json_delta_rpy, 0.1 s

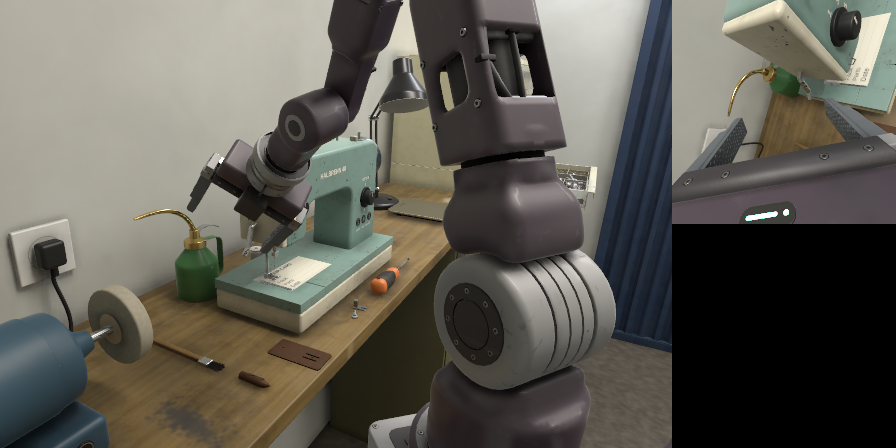R 538 161 195, 70 30 -64, -15 -83 -54, 110. Camera -117 195 406, 91 -27 -31, -27 -96 3

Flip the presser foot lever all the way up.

{"arm": {"position": {"x": 1.9, "y": 0.9, "z": -2.0}}}
